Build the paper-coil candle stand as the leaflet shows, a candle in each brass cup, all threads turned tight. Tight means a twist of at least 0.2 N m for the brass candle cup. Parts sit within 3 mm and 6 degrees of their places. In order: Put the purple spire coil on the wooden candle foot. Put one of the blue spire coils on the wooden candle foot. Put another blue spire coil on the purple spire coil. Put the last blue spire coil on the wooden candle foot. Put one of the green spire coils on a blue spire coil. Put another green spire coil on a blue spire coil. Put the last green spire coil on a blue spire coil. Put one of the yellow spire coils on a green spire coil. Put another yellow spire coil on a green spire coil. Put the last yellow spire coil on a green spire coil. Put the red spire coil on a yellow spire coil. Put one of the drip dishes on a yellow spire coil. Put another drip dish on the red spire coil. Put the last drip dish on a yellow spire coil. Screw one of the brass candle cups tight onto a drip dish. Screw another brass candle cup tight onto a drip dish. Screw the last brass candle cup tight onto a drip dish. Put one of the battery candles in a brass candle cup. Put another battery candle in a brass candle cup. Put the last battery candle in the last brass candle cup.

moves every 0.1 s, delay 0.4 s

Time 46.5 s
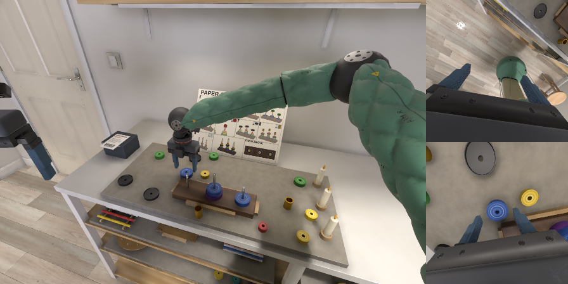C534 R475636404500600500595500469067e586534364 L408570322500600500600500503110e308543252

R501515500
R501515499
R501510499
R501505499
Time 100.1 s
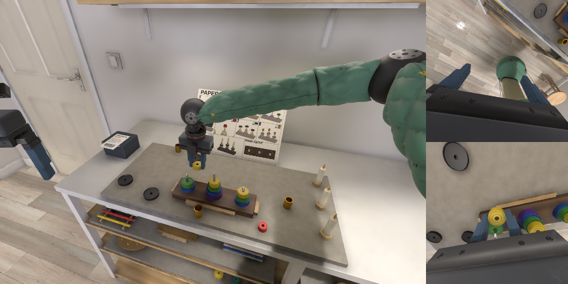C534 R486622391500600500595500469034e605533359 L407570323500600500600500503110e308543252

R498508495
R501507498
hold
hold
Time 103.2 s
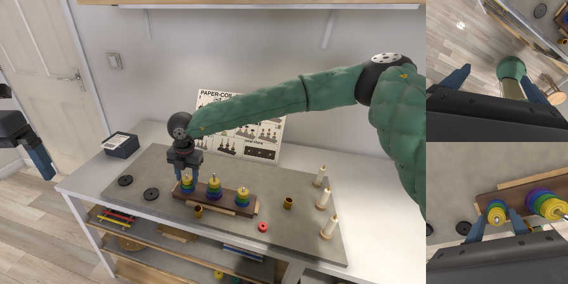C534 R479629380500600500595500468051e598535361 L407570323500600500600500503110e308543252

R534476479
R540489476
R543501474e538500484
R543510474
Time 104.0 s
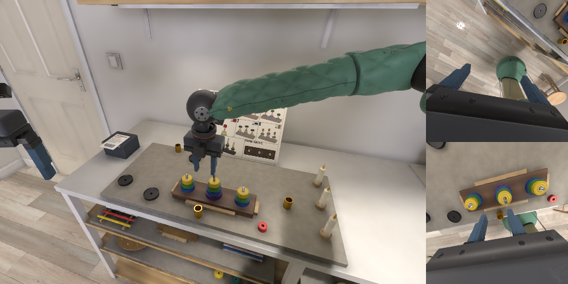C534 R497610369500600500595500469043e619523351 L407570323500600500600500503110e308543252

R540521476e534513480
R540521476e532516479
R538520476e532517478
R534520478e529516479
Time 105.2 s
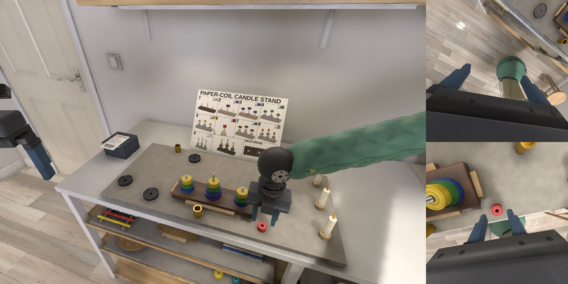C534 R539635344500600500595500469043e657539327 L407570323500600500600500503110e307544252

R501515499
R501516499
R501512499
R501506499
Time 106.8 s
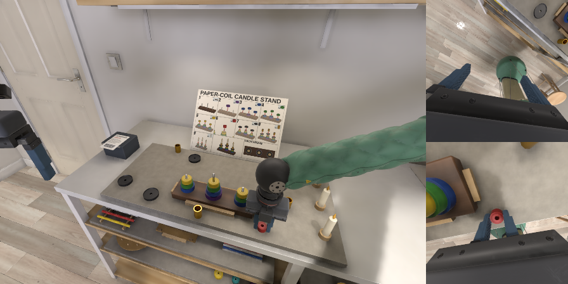C534 R539643344500600500595500469026e656544329 L407570323500600500600500503110e307544252

R499477501e498487499
R494467504e495480501
R487461509e491479505
R480460515e481479512
R475466519e476481517
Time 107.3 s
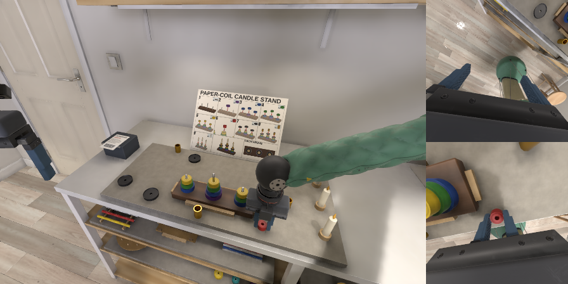C534 R539640344500600500595500469026e656543329 L407570323500600500600500503110e307544252

R471471523e472484520
R469475524e470487521
R468478525e467489522
R466479526e466489522
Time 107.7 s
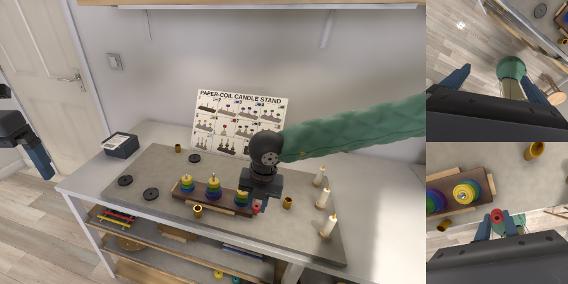C534 R532624349500600500595500469026e652533331 L407570323500600500600500503110e307544252

R466481527
R467483526
R472489522
R477496518
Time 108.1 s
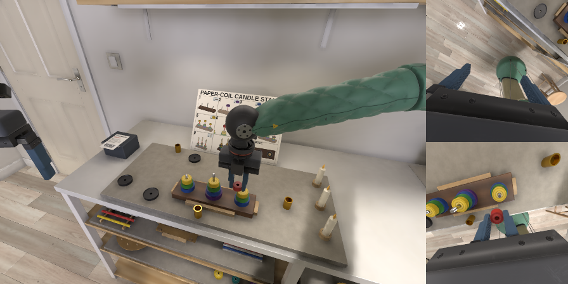C534 R518614360501600499595499469026e640526339 L407570323500600500600500503110e307544252

R487504509
R497509501
R502506499
R502501499
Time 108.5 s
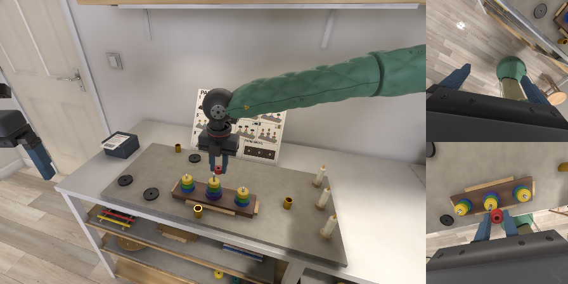C534 R505608371501600499595499469026e626523347 L407570323500600500600500503110e308544252

hold
hold
R501501499
R501503499e497500502
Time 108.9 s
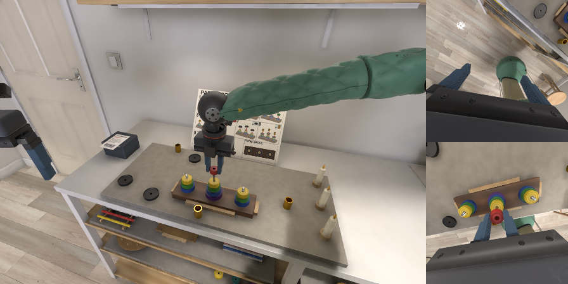C534 R502611373500600500595500469026e623525349 L407570323500600500600500503110e308543252

R501503499e495501503
R501501499
R501501499
R501502499
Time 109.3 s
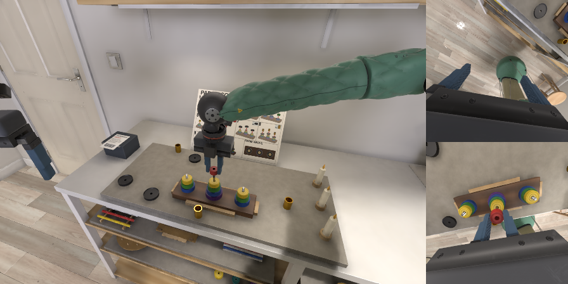C534 R502612373500600500595500469026e622525349 L407570323500600500600500503110e308544252

hold
hold
R501499499
hold
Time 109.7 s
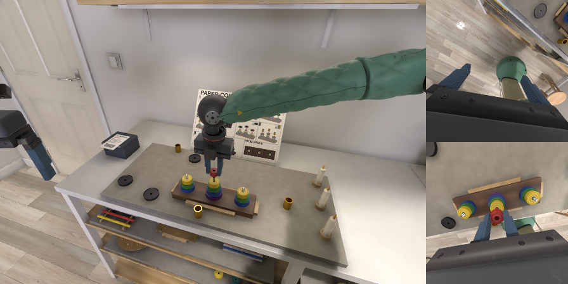C534 R502613373500600500595500469026e622525350 L407570323500600500600500503110e308544252

R501500499
R501505499
R501510499
R501512499
R501512499
R501509499501500500500
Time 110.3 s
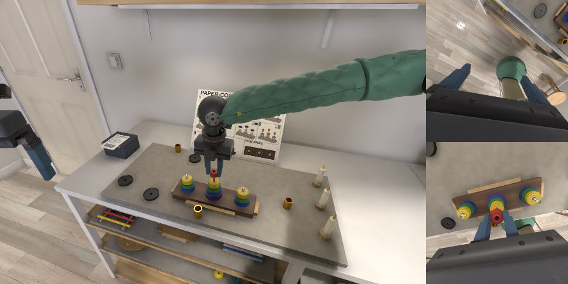C534 R502614373500600500595500469026e622525350 L407570323500600500600500503110e308544252

R501505499501500500517
R501502499
hold
hold
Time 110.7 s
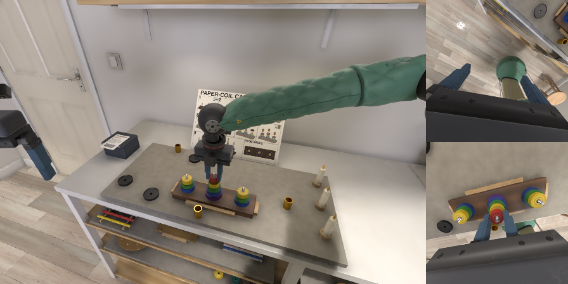C534 R502620373500600500595499469026e621528351 L407570323500600500600500503110e308544252

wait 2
R501486499500500501528
R498474499e498489498
R486469500
R471470501
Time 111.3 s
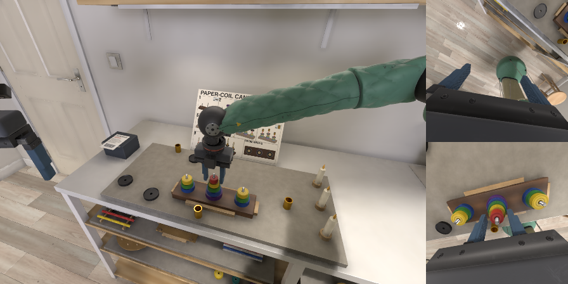C534 R502621373501600500595500469043e621529351 L407570323500600500600500503110e308544252

R459487502
R453506503e450504521
R453519503e448511521
R454523502e447517520
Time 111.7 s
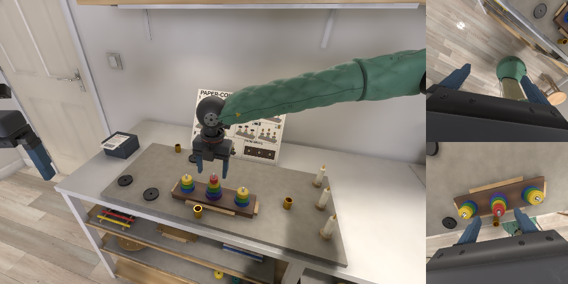C534 R499612373500600500595501469071e619524351 L407570323500600500600500503110e307544252

R455524502e448520518
R456524502e450520515
R456525502e449521513
R456525502
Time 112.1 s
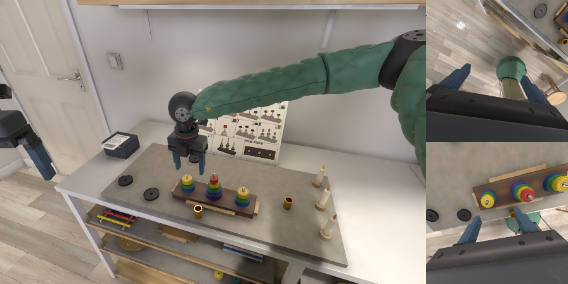C534 R480613375500600500595500469071e601524358 L407570323500600500600500503110e308544252

R461524502
R468524501
R482519501
R494515500
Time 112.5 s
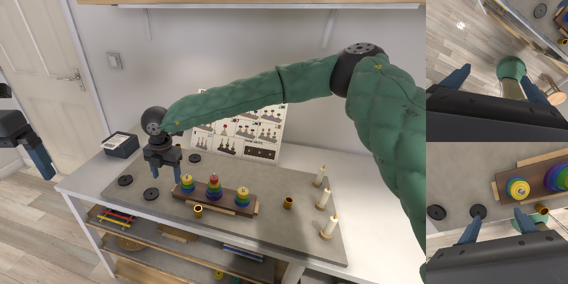C534 R463623376500600500595500469071e580531364 L407570323500600500600500503110e308543252

R500507499
hold
hold
hold
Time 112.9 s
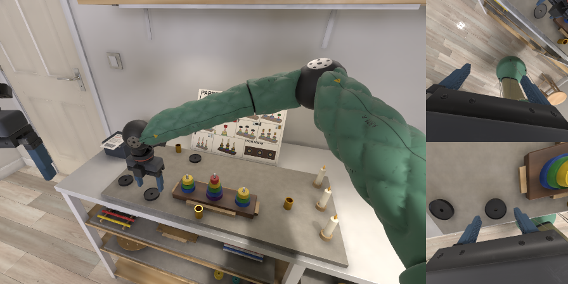C534 R447634377500600500595500469071e566539367 L408570323500600500600500503110e309543252

R501507500
R501514500
R501514499
R501509499
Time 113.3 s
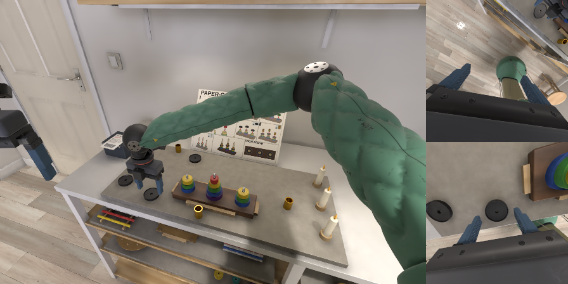C534 R446637377500600500595500469071e565541367 L408570323500600500600500503110e308543252

R501504499500500500500
hold
hold
R501498499500500500460
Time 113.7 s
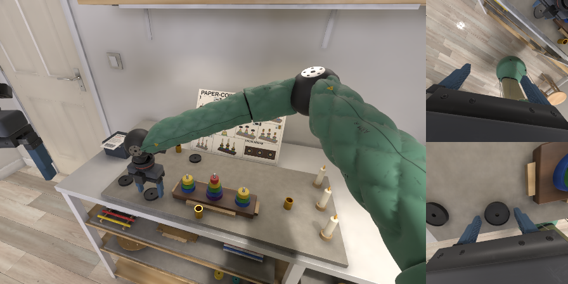C534 R446642377500600500595500469071e565544368 L408570323500600500600500503110e308543252

R501498499500500500460
R501499499500500500460
R501499499500500500460
R501499499500500500490
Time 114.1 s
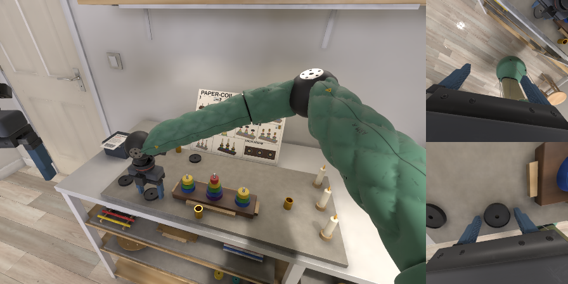C534 R446644377500600500595500469071e565544368 L408570323500600500600500503110e308543252

R501499499500500500490
R501499499500500500490
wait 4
R502487499e497493499
R505475499e502486498
R513463500
R523458501
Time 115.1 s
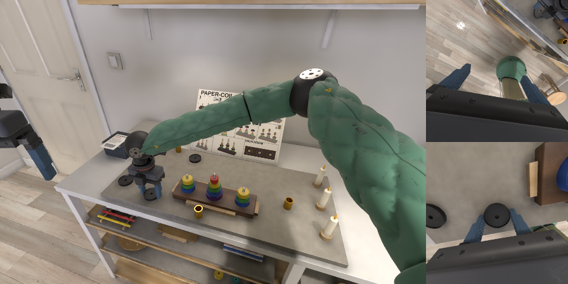C534 R446644377500600500595500469054e564544368 L408570323500600500600500503110e308543252

R532459503
R539467503500500500500
R544473504
R546478504e539489491
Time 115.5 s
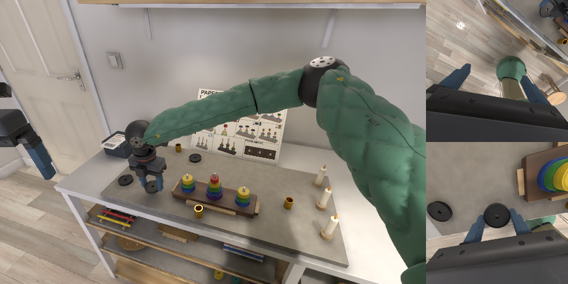C534 R450632377500600500595500469054e568538367 L408570323500600500600500503110e309543252

R543486503
R537494503
R522504502
R508510500
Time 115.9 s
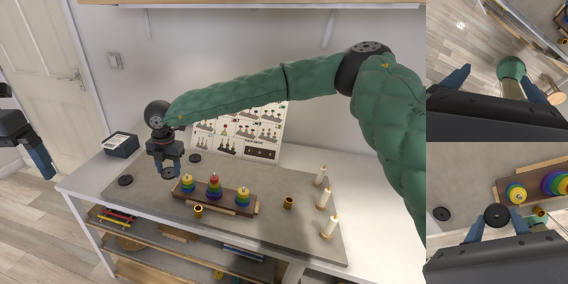C534 R467618379500600500595500469054e585529363 L408570323500600500600500503110e308543252

R500508499
hold
hold
hold
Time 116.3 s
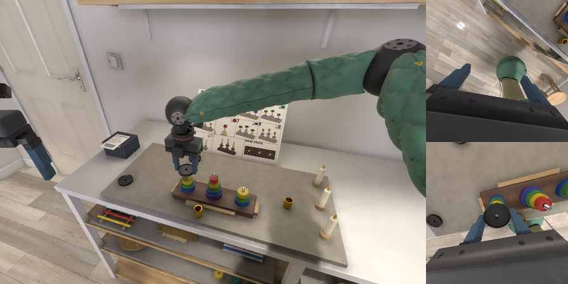C534 R479618381500600500595500469054e599528360 L407570323500600500600500503110e308543252

hold
hold
R501500499
R501502499
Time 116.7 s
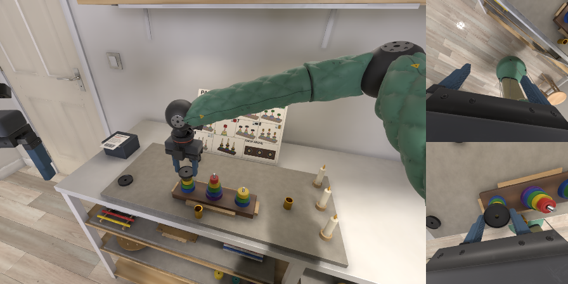C534 R479620381500600500595500469054e599529360 L407570323500600500600500503110e308543252

R501502499
R501501499
R501502499
R501502499
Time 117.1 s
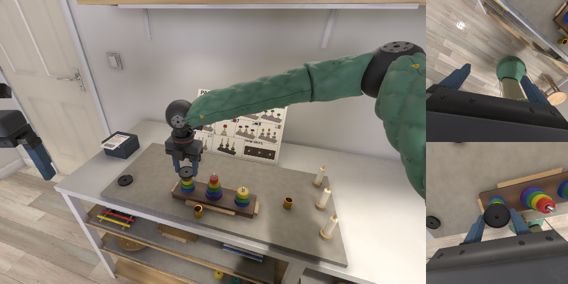C534 R479620381500600500595500469054e599529360 L407570323500600500600500503110e308543252

R501501499
hold
hold
hold
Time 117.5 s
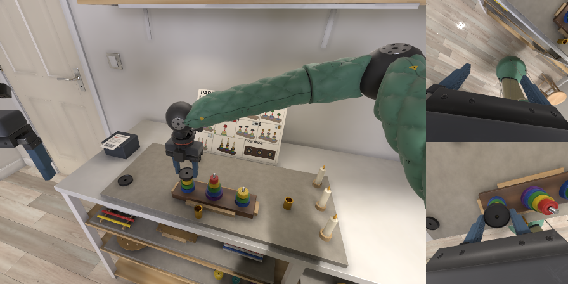C534 R479621381500600500595500469054e599530360 L407570323500600500600500503110e308543252

R501502499
R501506499
R501507499
R501505499500500500518
hold
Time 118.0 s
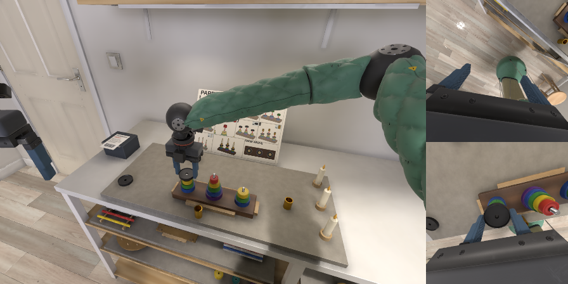C534 R479622381500600500595500469054e599530360 L407570323500600500600500503110e308543252

hold
hold
hold
hold
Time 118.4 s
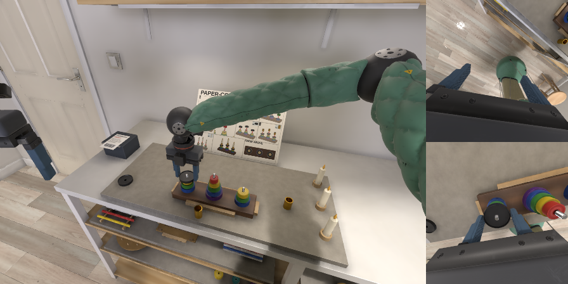C534 R479625381500600500595500469057e598532361 L407570323500600500600500503110e308543252

R499487500e496494500
R495476501
R478477504
R462488507
R453501510
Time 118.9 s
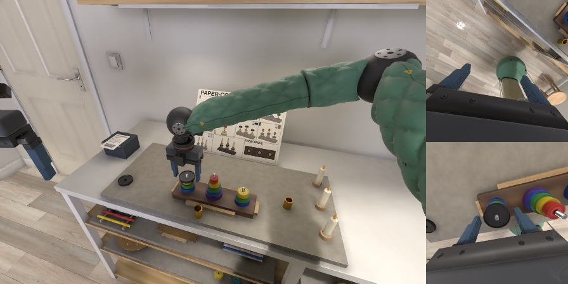C534 R479625380500600500595500469072e598532361 L407570323500600500600500503110e308543252

R451510511e447513511
R452513510e447515509
R451512510e447517507
R453512509e448519505
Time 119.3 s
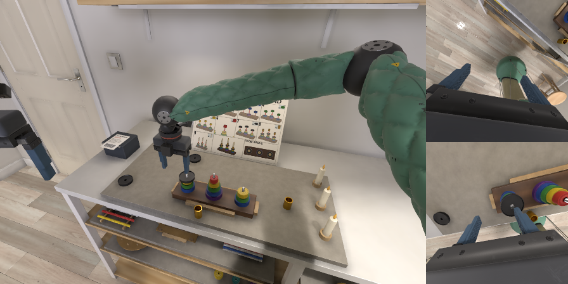C534 R467618384500600500595500469072e589529363 L407570323500600500600500503110e308544252

R453513509e446521503
R452514510e444524501
R451515510e445524498
R457514509
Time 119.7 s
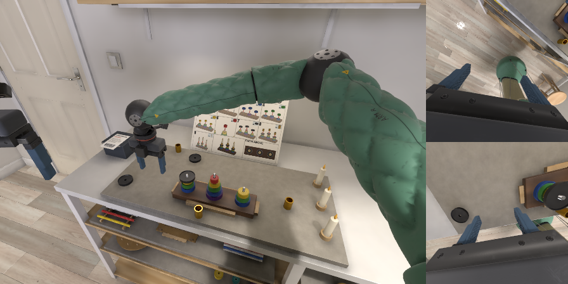C534 R445624388501600499595499469072e568533366 L408570323500600500600500503110e308543252

R464514507
R480514505
R494513502
R501507500
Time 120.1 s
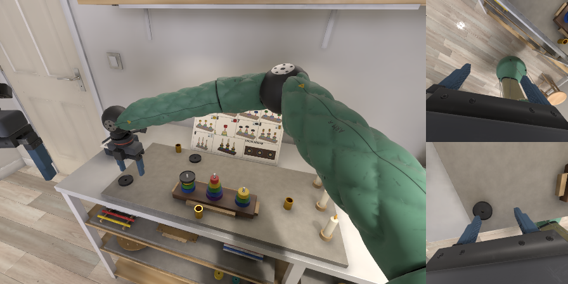C534 R424631393501600499595499469072e546541366 L408570323500600500600500503110e309543252

hold
hold
R501499499
R501500499
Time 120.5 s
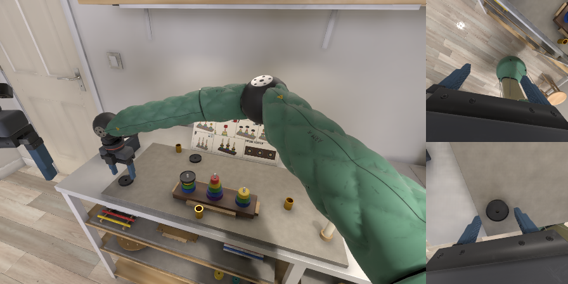C534 R416637395501600500595499469072e535548365 L408570323500600500600500503110e309543252

R501506499
R502512498
R502513498
R501510499
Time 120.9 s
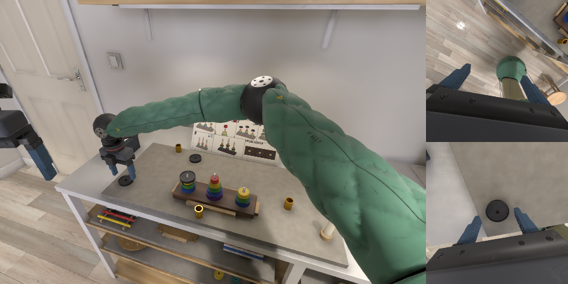C534 R416638395500600500595500469072e535548365 L408570323500600500600500503110e309543252

R501504499
hold
hold
R501498499500500501460
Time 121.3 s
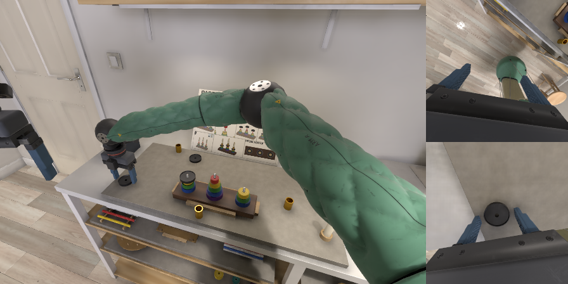C534 R416643395500600500595500469072e535551365 L408570323500600500600500503110e309543252

R501498499500500500460
R501499499500500500460
R501499499500500500460
R501498500500500500490
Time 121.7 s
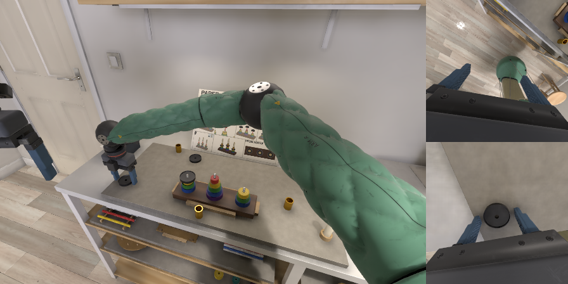C534 R416644395500600500595500469072e535551366 L408570323500600500600500503110e309543252

R501498499501500500490
R501498499501500500490
hold
hold
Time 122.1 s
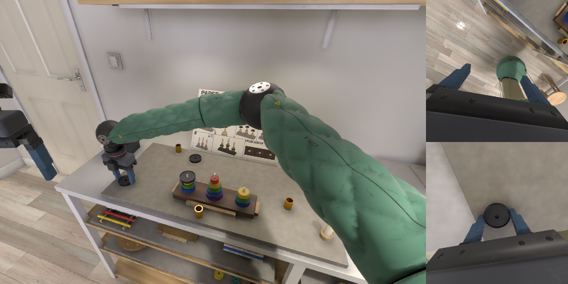C534 R416644395500600500595500469055e535552366 L408570323500600500600500503110e309543252

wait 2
R503488498
R506477497
R518469495
R531468492
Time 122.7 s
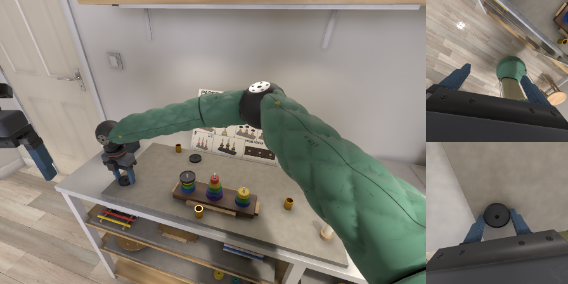C534 R416644395500600500595500469055e535551365 L408570323500600500600500503110e309543252

R541472490e535482503
R546479488e539484502
R548483487e541488501
R548484487e541490500
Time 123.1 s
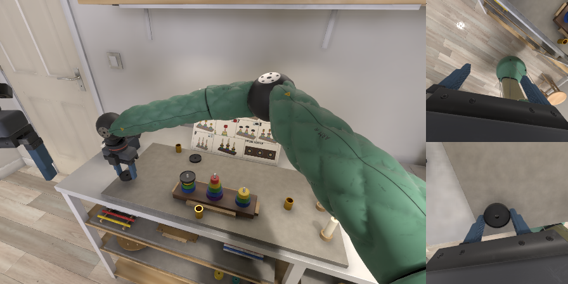C534 R422634394500600501595500469055e540546366 L408570323500600500600500503110e309543252

R547485488e541491498
R548484488e540492497
R547485487e541493495
R548484487e541491493
